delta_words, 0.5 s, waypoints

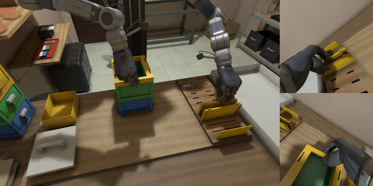R -32 401 478, 14 96 22, 20 19 -96, 9, tips 15 33 125, 24 56 126, 6 57 125, -10 43 56, -22 42 51. L 350 500 470, 3 98 -17, -19 18 97, 16, tips 15 -31 124, 24 -63 125, 6 -63 125, -10 -40 66, -22 -39 59. Base. Camera 627, -2 70 71, 100 2 0

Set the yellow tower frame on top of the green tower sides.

R up 1 tipaway 0 open 4t500498500i500502500m500502500r500499500l500500500 L down 21 away 2 tipaway 0t500500500i500500499m500500500r500500500l500500500 B500500500
